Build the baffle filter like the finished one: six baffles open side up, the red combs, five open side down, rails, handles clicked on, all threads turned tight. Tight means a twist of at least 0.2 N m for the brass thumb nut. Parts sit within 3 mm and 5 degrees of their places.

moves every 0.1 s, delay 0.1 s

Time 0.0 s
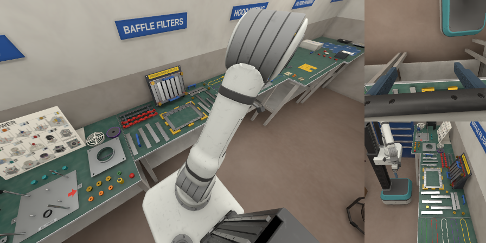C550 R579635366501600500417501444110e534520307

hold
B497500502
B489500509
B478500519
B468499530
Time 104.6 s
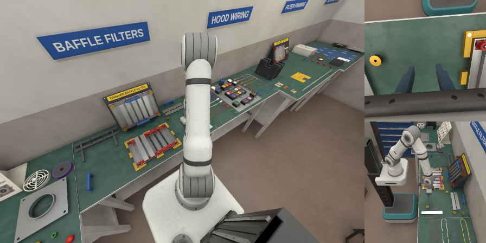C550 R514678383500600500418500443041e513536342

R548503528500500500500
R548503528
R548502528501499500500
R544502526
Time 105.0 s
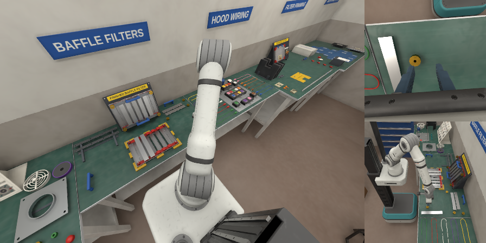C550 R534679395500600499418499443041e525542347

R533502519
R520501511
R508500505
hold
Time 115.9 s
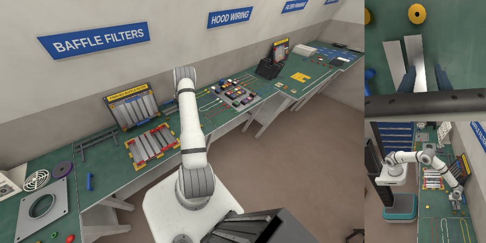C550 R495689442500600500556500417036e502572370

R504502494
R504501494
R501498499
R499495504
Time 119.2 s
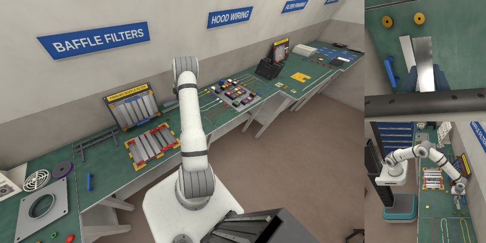C550 R494662442499600501548501412030e503559362

R486484462500519500500
R486493460500520500500
R486499460499520500500
R485500460499520500500
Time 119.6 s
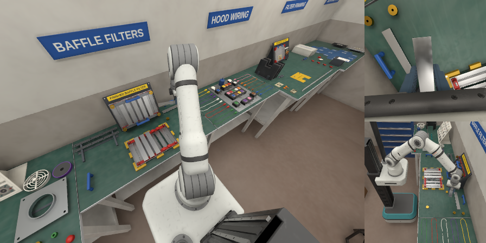C550 R488656426500600501523501403030e500546351

R486500460499520500500
R486499460500520500500
R486499460500520500500
R485499459499520500500
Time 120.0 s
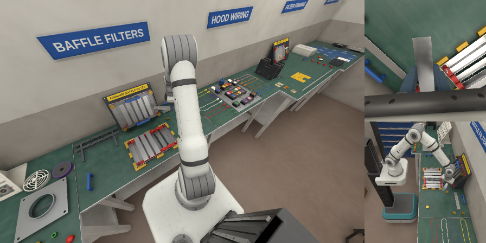C550 R482656411500600501497501400030e498537342

R485499460499519500500
R486500460500519500500
R486500460500520500500
R486499460499520500500
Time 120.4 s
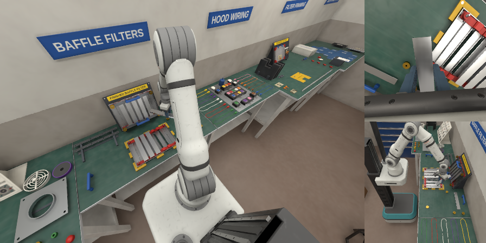C550 R475656392500600501465501406030e495531332

R485499460499520500500
R485499460500520500500
R486499460500520501500
R486501460499520501500
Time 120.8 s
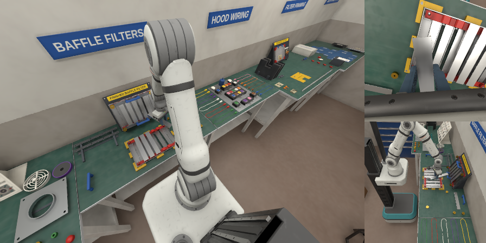C550 R469656375500600501439501420030e493526323

R486509460499520500500
R486519462500519500500
R490533471500514500500
R494544482500509500500
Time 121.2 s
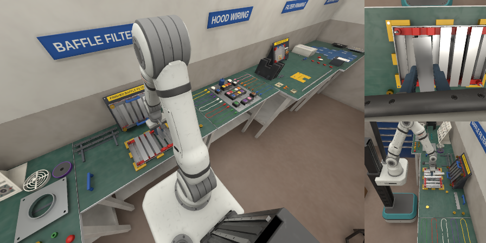C550 R463662359500600501420500440030e490524317

R497541492
R499529497
R501513499
R501504500
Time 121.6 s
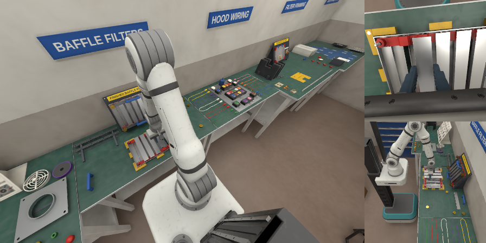C550 R462677355500600500417500445030e481531326

hold
hold
R499507500500501500500
R499515499
R499519500
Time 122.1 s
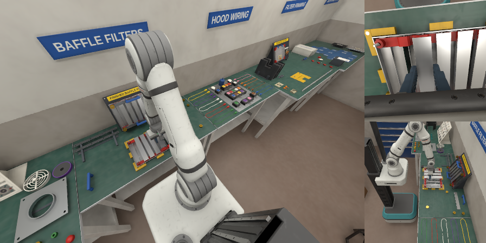C550 R462678356500600501416500445030e480533328

R500517500
R501514500
R500511500
R500506500
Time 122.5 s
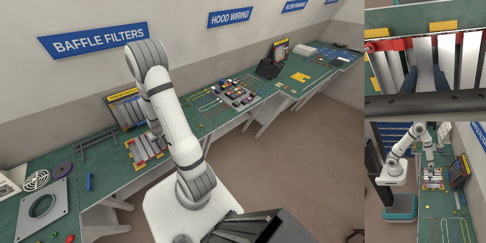C550 R462686355500600500416500445030e476538333

R500502500
hold
hold
R500500500
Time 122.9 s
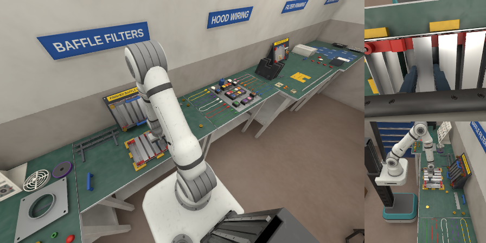C550 R462687356500600500416500445030e475539335

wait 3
R500500500500500500510
R500500500500500500503
R500496500
R499488499
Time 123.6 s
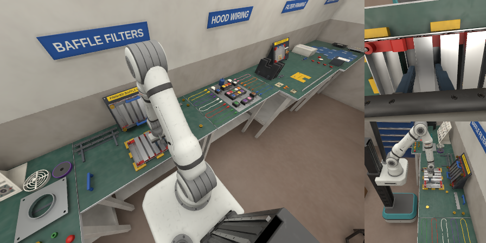C550 R462687356500600500416500445035e475539334

R500479504500498500500
R505471515500493500500
R507471527500487500500
R509483536500483500500
